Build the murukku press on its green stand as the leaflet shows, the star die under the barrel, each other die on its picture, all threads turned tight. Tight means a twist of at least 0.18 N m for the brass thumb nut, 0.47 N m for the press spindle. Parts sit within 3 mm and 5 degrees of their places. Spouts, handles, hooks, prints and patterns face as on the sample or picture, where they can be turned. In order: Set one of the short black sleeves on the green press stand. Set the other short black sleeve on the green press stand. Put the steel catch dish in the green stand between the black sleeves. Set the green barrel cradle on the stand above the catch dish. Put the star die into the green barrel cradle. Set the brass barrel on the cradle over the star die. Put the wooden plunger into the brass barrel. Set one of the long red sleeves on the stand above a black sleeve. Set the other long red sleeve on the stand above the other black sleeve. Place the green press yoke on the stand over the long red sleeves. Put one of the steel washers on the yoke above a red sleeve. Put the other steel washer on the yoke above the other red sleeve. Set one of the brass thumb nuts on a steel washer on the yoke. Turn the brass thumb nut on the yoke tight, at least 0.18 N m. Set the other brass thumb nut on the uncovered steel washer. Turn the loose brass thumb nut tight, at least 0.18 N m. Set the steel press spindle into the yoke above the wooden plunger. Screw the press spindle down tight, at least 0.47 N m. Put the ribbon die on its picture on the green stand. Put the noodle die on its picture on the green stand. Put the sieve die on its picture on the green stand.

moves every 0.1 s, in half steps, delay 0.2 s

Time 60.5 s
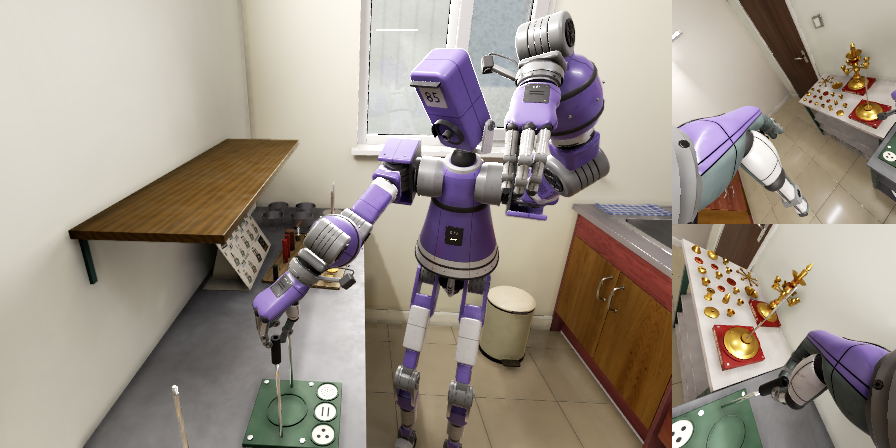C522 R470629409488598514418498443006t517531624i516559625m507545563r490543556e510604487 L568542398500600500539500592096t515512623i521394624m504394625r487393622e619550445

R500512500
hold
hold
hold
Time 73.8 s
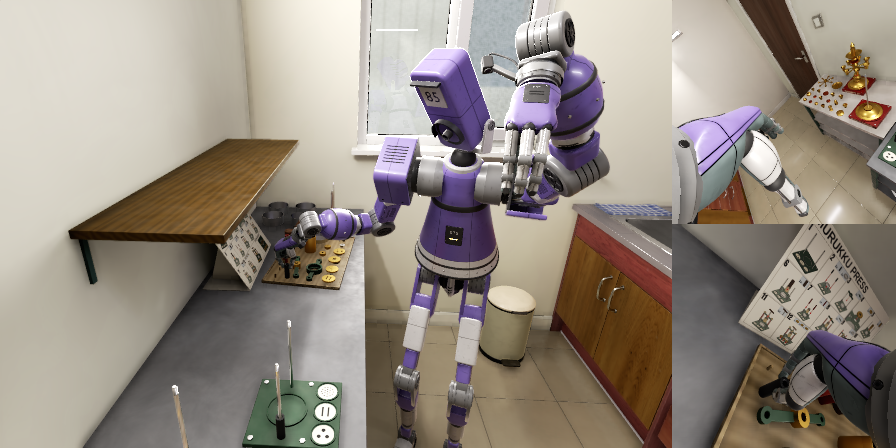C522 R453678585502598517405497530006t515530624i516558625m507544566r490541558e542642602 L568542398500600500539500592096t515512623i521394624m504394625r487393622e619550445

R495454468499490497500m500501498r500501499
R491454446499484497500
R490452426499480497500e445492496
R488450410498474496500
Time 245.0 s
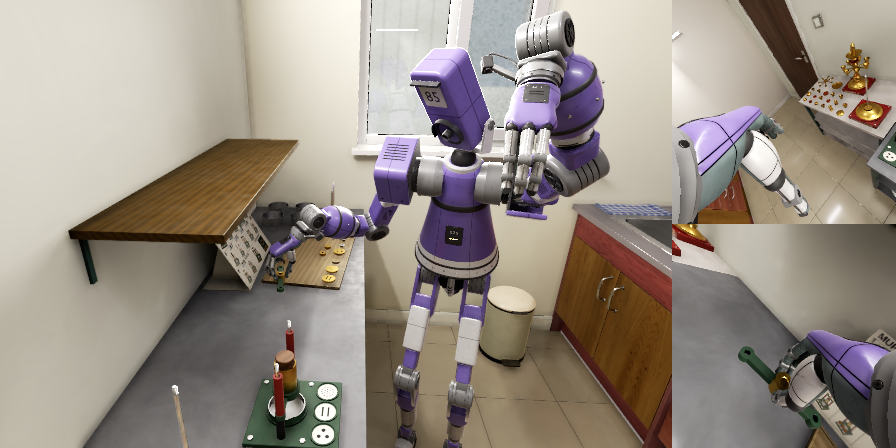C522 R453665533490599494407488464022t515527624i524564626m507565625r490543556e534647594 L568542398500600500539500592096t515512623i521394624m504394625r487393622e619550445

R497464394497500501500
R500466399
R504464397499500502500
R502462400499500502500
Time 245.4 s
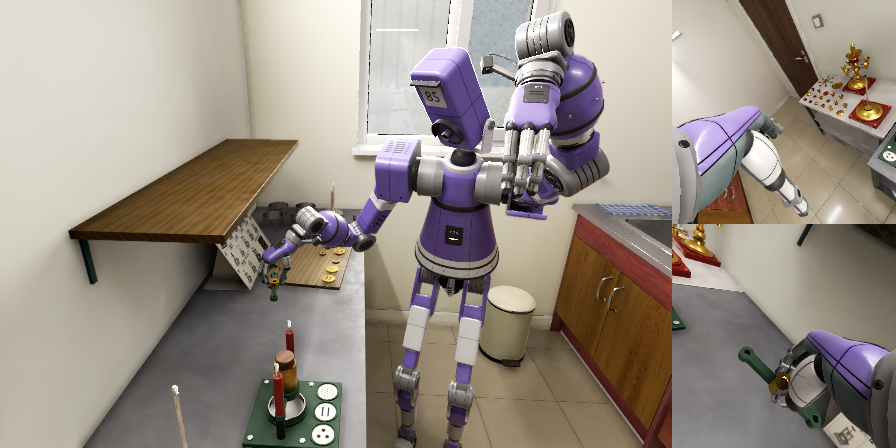C522 R452659513489599493407487465022t515527624i524564626m507565625r490543556e519650578 L568542398500600500539500592096t515512623i521394624m504394625r487393622e619550445

R499458401
R495454400496496502500
R490452404
R495454403
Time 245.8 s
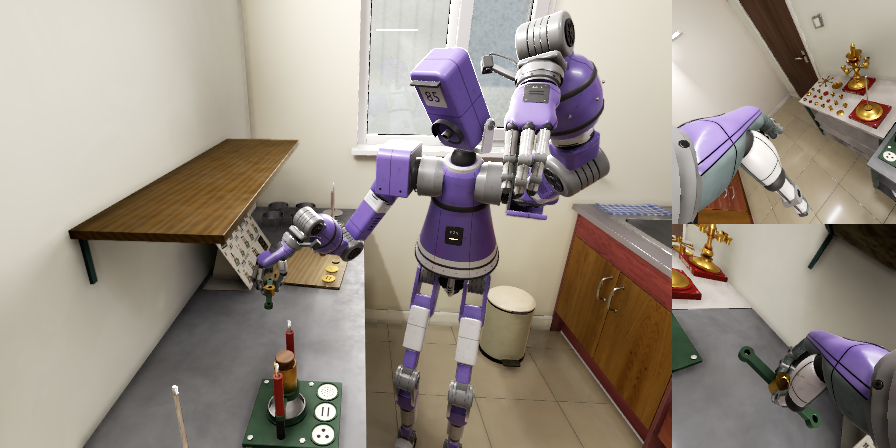C522 R452649488488599492408486464022t515527624i524564626m507565625r490543556e507648560 L568542398500600500539500592096t515512623i521394624m504394625r487393622e619550445

R504456401
R518462399498502499500
R527468400501504498500
R534472400502508497500
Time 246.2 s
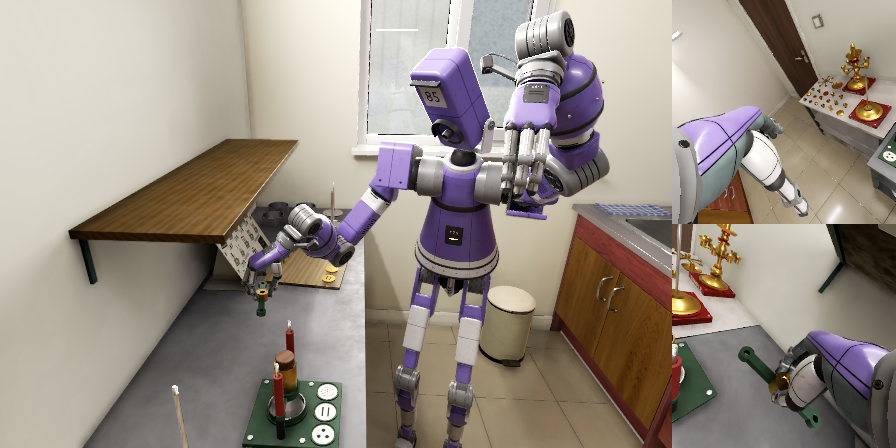C522 R454640466489599492407486465022t515527624i524564626m507565625r490543556e500643538 L568542398500600500539500592096t515512623i521394624m504394625r487393622e619550445

R538474400503510495500
R544480402503510492500
R547482401503512492500
R546486410504512493500
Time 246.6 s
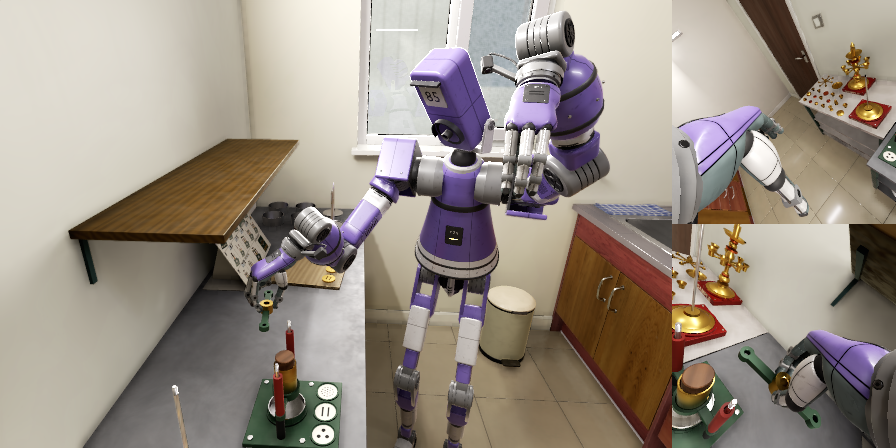C522 R461636447492600495405491470022t515527624i524564626m507565625r490543556e503635515 L568542398500600500539500592096t515512623i521394624m504394625r487393622e619550445

R543490418504512493500
R534500436502508494500
R521506461499504497500t505528490i497484494
R510504482
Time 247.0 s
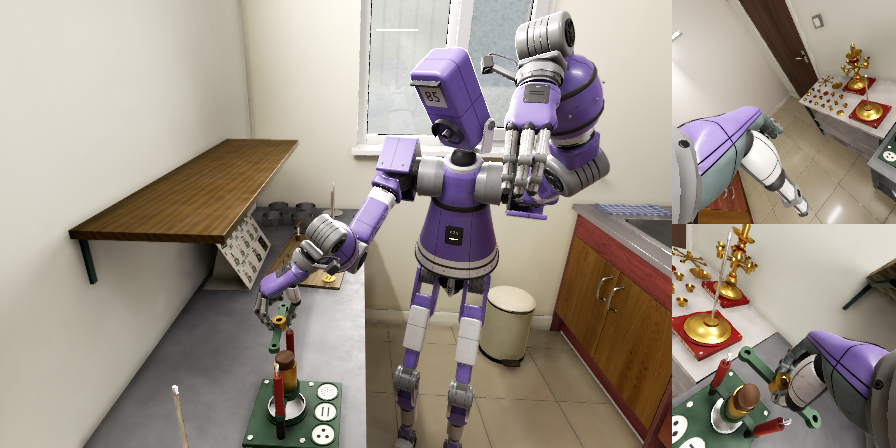C522 R471635428497600499402497479022t515527624i524564626m507565625r490543556e510625499 L568542398500600500539500592096t515512623i521394624m504394625r487393622e619550445

R503500495500500500500
hold
hold
hold
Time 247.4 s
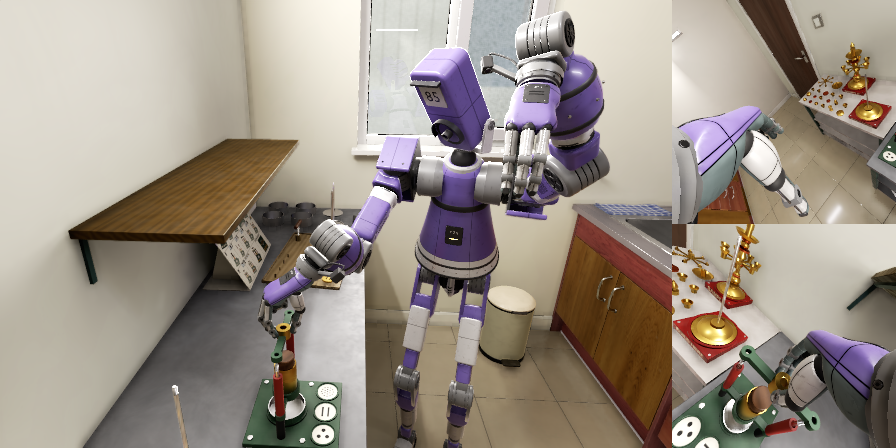C522 R472635427497600499402497479022t516526624i524563626m507564625r490543556e512624497 L568542398500600500539500592096t515512623i521394624m504394625r487393622e619550445

hold
R499498502
hold
R499500502
hold
Rt502529490m499488495
hold
R500506500
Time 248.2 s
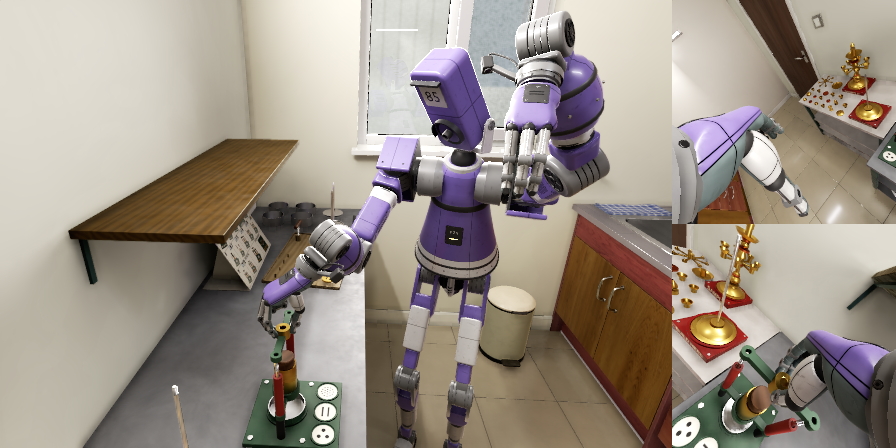C522 R471636427497600499402497479022t516526624i524563626m506564625r490543556e511624497 L568542398500600500539500592096t515512623i521394624m504394625r487393622e619550445

R501514498
R501516498
R498512499500498500500
R500510500
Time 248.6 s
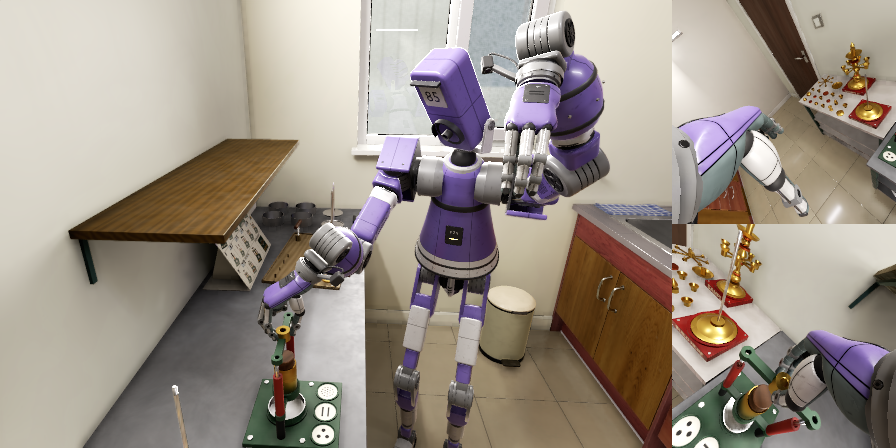C522 R471639427497600499402497479022t515526624i524563626m506564625r490543556e512625498 L568542398500600500539500592096t515512623i521394624m504394625r487393622e619550445

R500510500
hold
hold
hold
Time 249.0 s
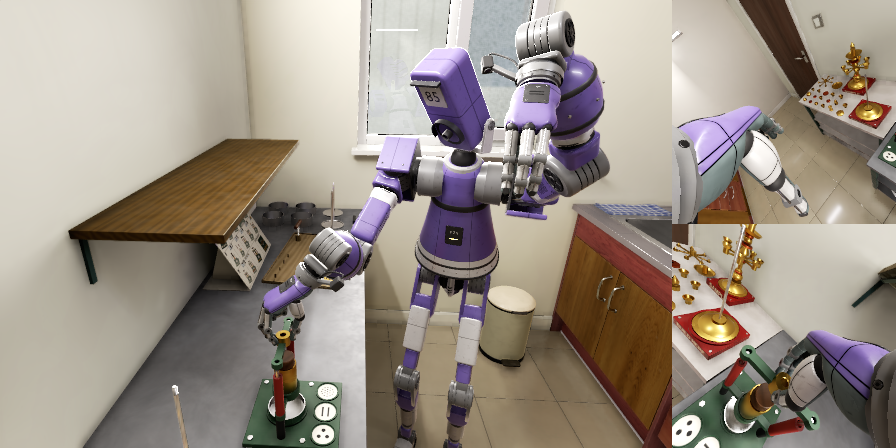C522 R471640427497600500402497478022t515526624i524563626m506564625r490543556e512626499 L568542398500600500539500592096t515512623i521394624m504394625r487393622e619550445

hold
R499510502
R499520502
R500520500
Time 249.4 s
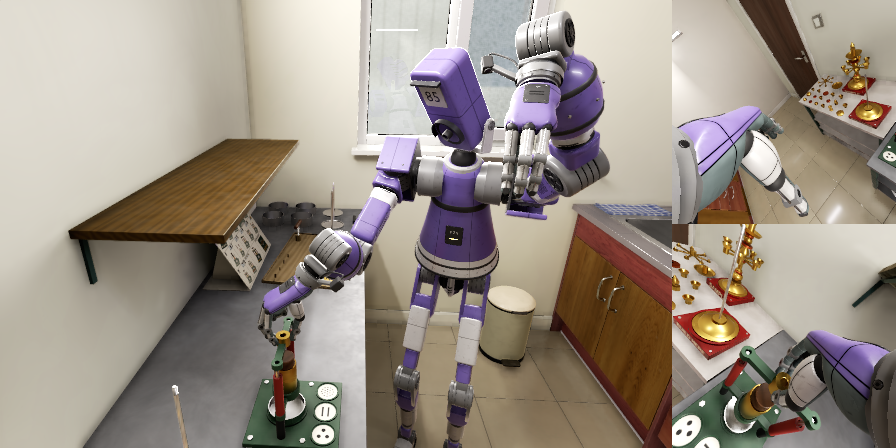C522 R471641427497600499402497478022t515526624i524563626m506564625r490543556e512627499 L568542398500600500539500592096t515512623i521394624m504394625r487393622e619550445

R500514500
R501512503
R500510500
R500504500
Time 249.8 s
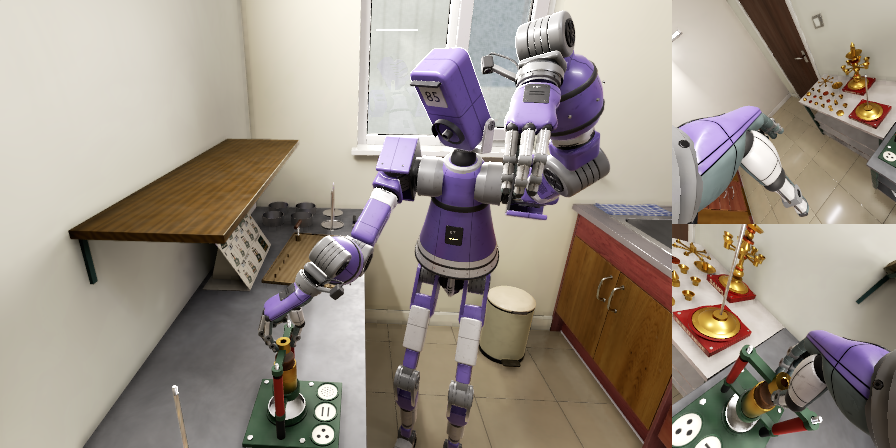C522 R471645427497600499402497478022t515526624i524563626m506564625r490543556e513629500 L568542398500600500539500592096t515512623i521394624m504394625r487393622e619550445

hold
hold
hold
R500500500t501515496i499492498m500494498
Rt499500500i500499500m500499500
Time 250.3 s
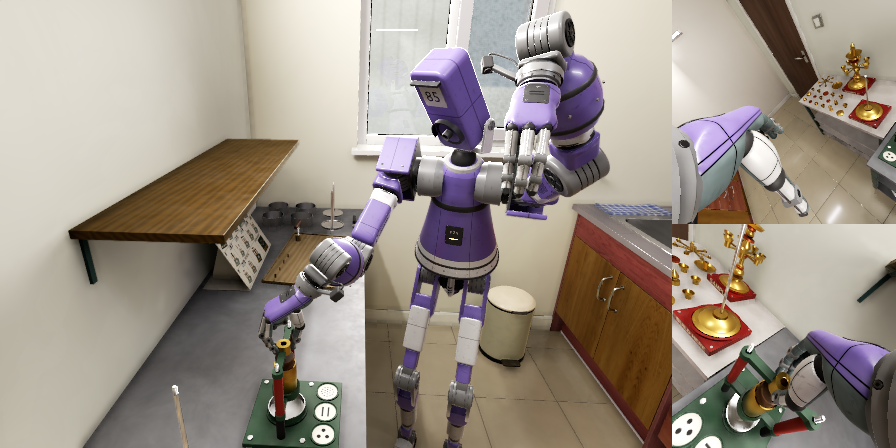C522 R471646427497600499402497478022t515526624i524563626m506564625r490543556e513629500 L568542398500600500539500592096t515512623i521394624m504394625r487393622e619550445

Rt500499500i500501500m500501500
Rt500499500i500502500m500502500
Rt500499500i500502500m500502500
Rt500498500i500502500m500503500
Rt500493499i499509499m500508499r500498504
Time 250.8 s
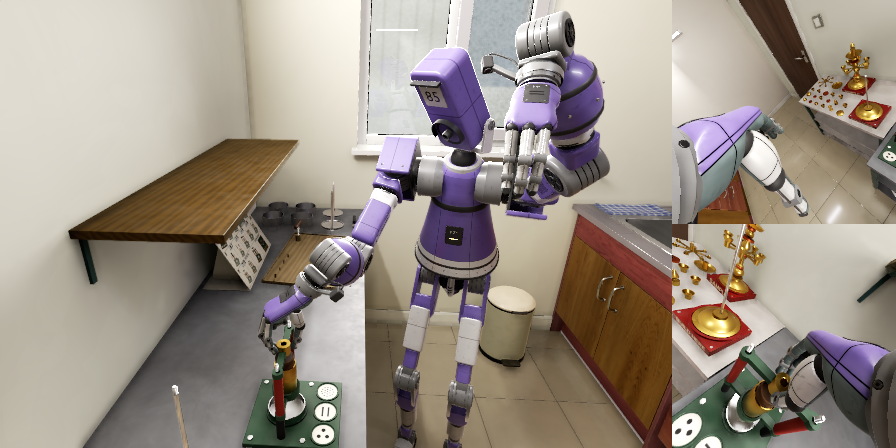C522 R471646427497600499402497478028t515524625i524566626m506567626r490543556e513629500 L568542398500600500539500592096t515512623i521394624m504394625r487393622e619550445

Rt500495500r500499505
Rt500498500i500505500r500499505
Rm500501500r500499505
Rr500499505
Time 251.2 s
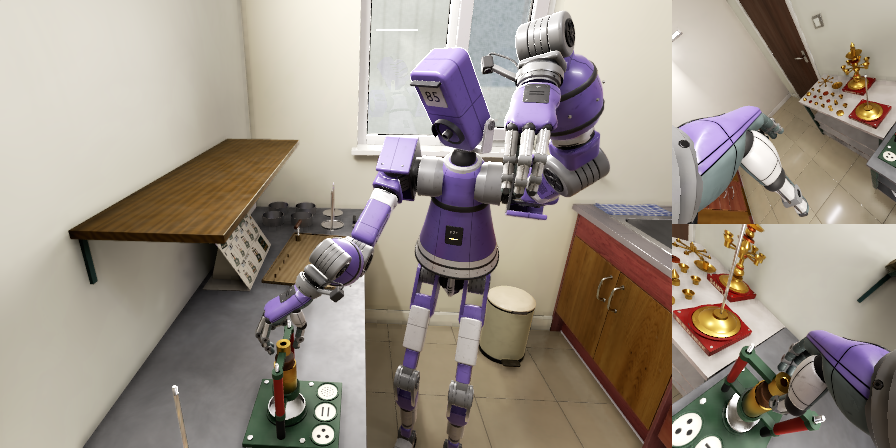C522 R471646427497600499402497478041t515519624i524574626m506574625r490541561e513629500 L568542398500600500539500592096t515512623i521394624m504394625r487393622e619550445

hold
hold
R499486502
R496474507t500503500i500497499m500498500
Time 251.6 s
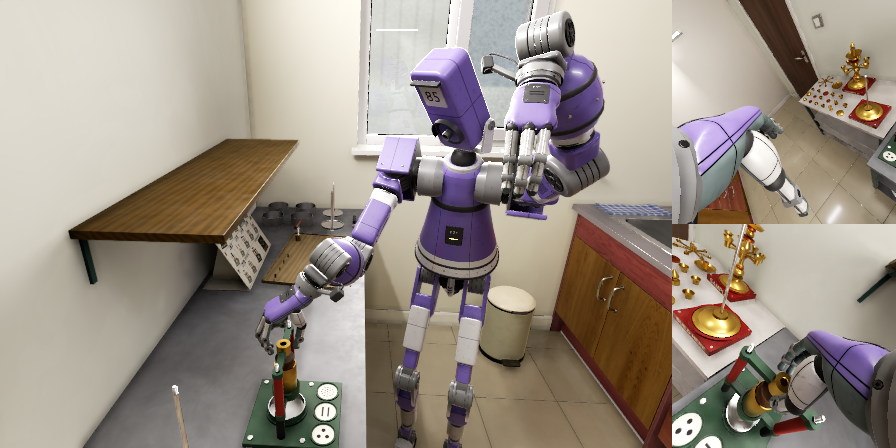C522 R471646427497600500402497478040t515519624i524574626m506574625r490541566e513629500 L568542398500600500539500592096t515512623i521394624m504394625r487393622e619550445

R482468519498502503500t500504499m500499500
R470472538497504505500t501513498i499493499m500495499r500500498e473506523
R457478560494506506500t500501500i499500500m501500500r500500501e465518544
R448484581491508506500t500509499i499496500m500495499r500500499
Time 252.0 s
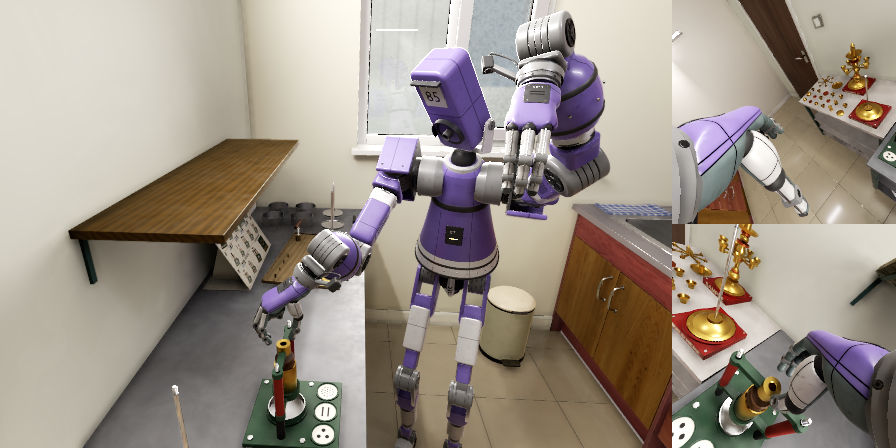C522 R468640431495600498402495480031t515525623i524570625m506572625r490541565e510629502 L568542398500600500539500592096t515512623i521394624m504394625r487393622e619550445

R449498594493510507500t499495501i500502501m500500501r500500501
R461518597497512505500
R473532598497516505500
R483542600498518503500
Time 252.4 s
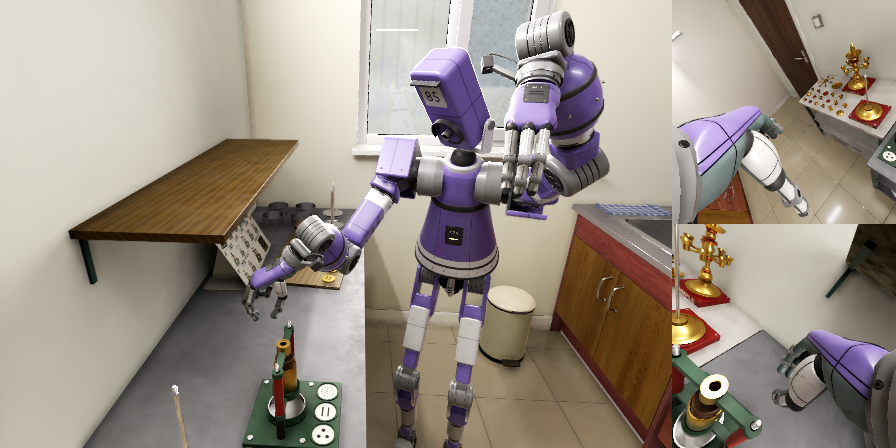C522 R457640450490599493401490487030t515525624i523570626m506570625r490541565e504636517 L568542398500600500539500592096t515512623i521394624m504394625r487393622e619550445

R493550596499518502500
R498554595499518502500
R501556595500520500500e521536584
R504554594500520500500e523530581
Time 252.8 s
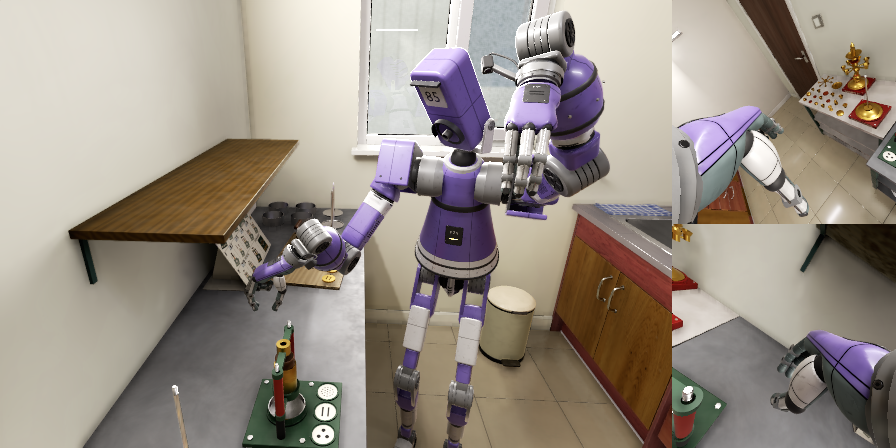C522 R455652475487599492401487503033t515523624i523571626m506571625r490541566e507646536 L568542398500600500539500592096t515512623i521394624m504394625r487393622e619550445

R505548593500520500500e531524576
R506546595501522498500e535520574
R506540598503524499500e535514569
R506538605504526498500e538512569
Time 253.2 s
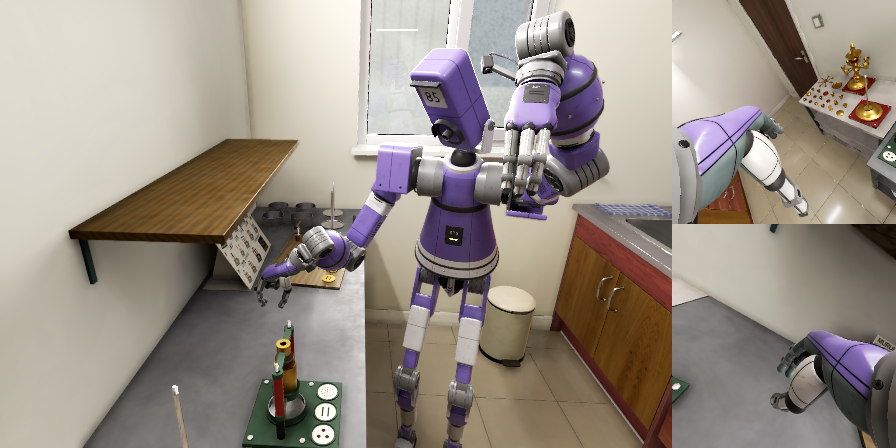C522 R456662496486599494403488519033t515523624i523571626m506571625r490541566e513652553 L568542398500600500539500592096t515512623i521394624m504394625r487393622e619550445

R507530604502526497500e540508563
R509528605502528497500e541506561
R511524602501530498500e542502555
R513524605502530497500
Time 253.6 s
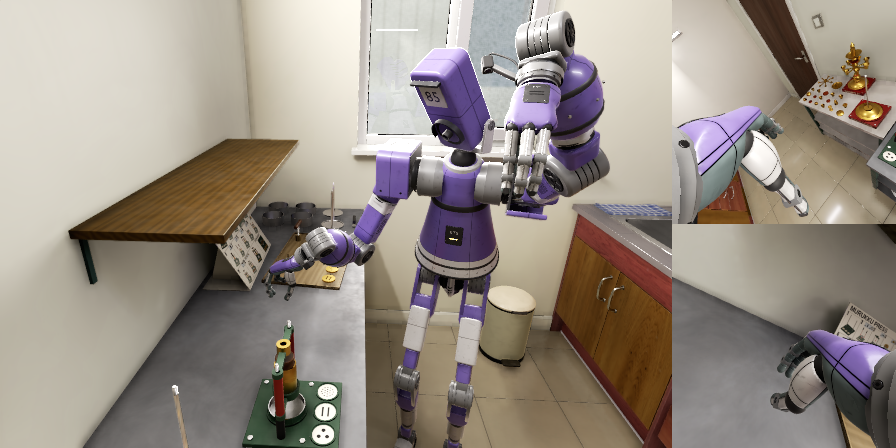C522 R458668516487599498407489536033t515523624i523571626m506571625r490541566e522654568 L568542398500600500539500592096t515512623i521394624m504394625r487393622e619550445

R515524604502530497500
R516526605501532496500
R517524603501532496500e549494542
R520524603502532497500e547492541
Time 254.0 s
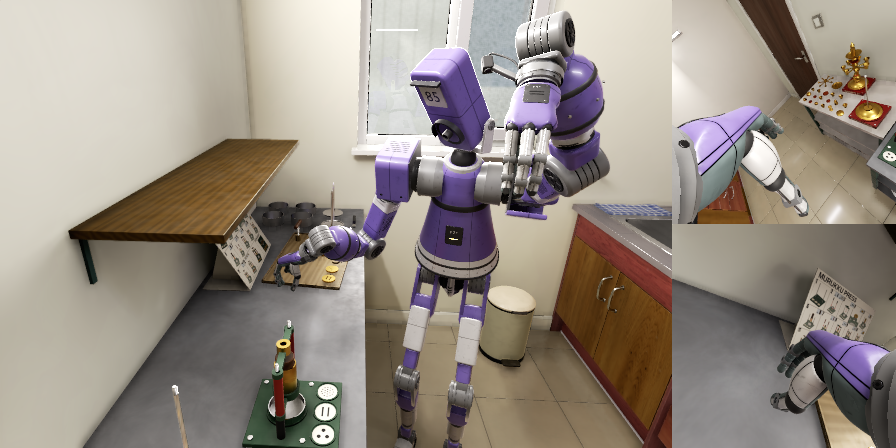C522 R461673540489599500418491556033t515523624i523571626m506571625r490541566e533654579 L568542398500600500539500592096t515512623i521394624m504394625r487393622e619550445

R522522604502532497500
R522518604501532496500
R522512607501532496500
R525508606501530496500e539486528
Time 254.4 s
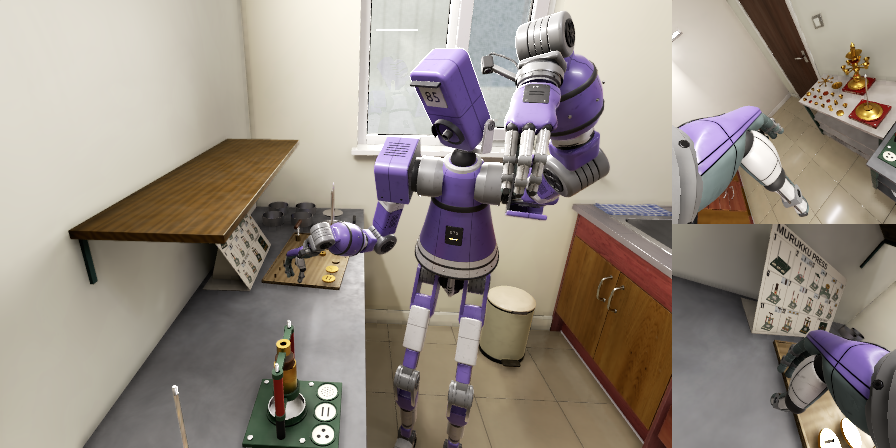C522 R466678563493600503434493575033t515523624i523571626m506571625r490541566e544652587 L568542398500600500539500592096t515512623i521394624m504394625r487393622e619550445

R530504602501530496500e539484528
R536502601501528496500e542484523
R540502602501528498500e548482522
R542502598501528498500e547482520
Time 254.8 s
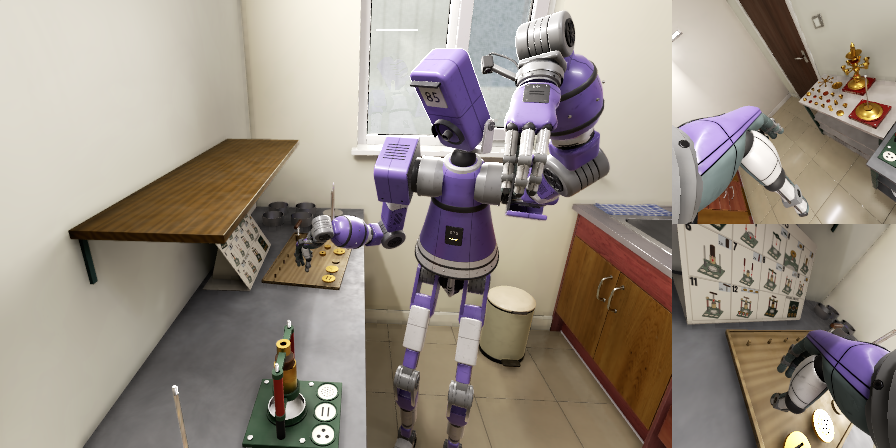C522 R474679589497600503454496589033t515523624i523571626m506571625r490541566e554649592 L568542398500600500539500592096t515512623i521394624m504394625r487393622e619550445

R547502599501528498500e546470531
R549502596500526500500e544450553
R549502598500526500500e539434567
R551502597498526499500e535426567
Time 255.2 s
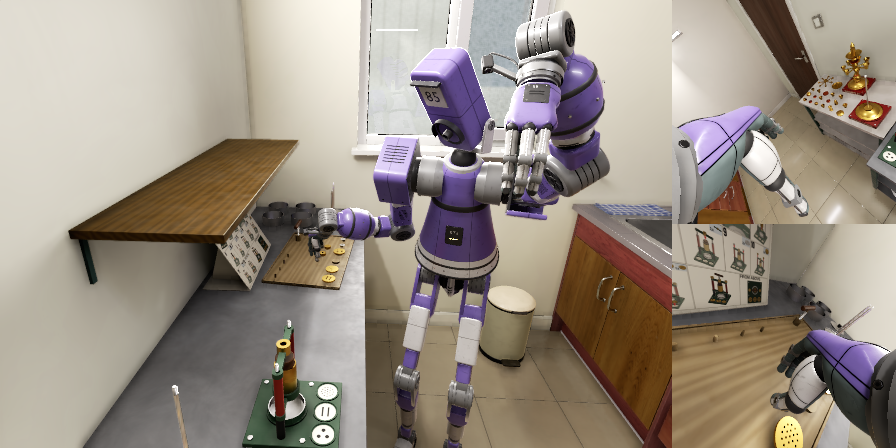C522 R483680608498600504471496596033t515523624i523571626m506571625r490541566e564642600 L568542398500600500539500592096t515512623i521394624m504394625r487393622e619550445

R549502596498524499500e532422560
R551504597500526500500e526418554
R552504595500526500500e519418547
R553506596498526499500e517416543
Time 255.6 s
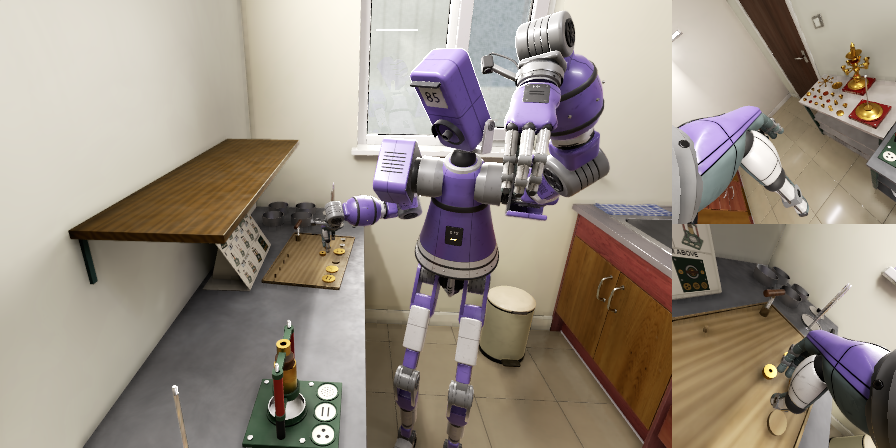C522 R495681632499600503493497600033t515523624i523571626m506571625r490541566e571625614 L568542398500600500539500592096t515512623i521394624m504394625r487393622e619550445

R551508592498524499500e507424536
R545510581500520500500e499430531
R534510561500516500500e494446523
R523510542500512500500e497480508
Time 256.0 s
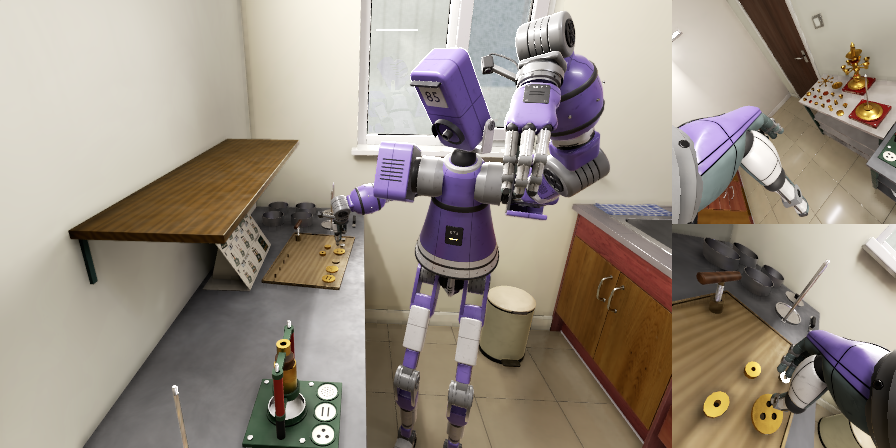C522 R505682649500600502509498600033t515523624i523571626m506571625r490541566e573608622 L568542398500600500539500592096t515512623i521394624m504394625r487393622e619550445

R513508521e496496502
hold
R500500500
hold
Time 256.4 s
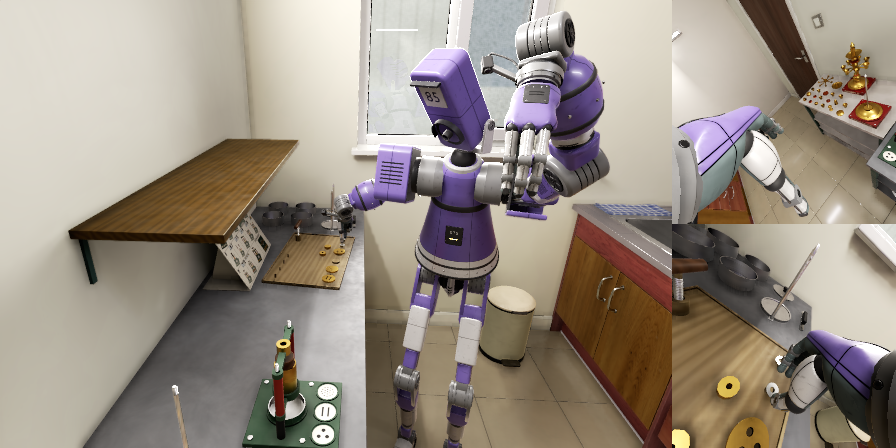C522 R508684655500600502514498599033t515523624i523571626m506571625r490541566e573604623 L568542398500600500539500592096t515512623i521394624m504394625r487393622e619550445

hold
hold
hold
R501500498
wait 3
R500510500
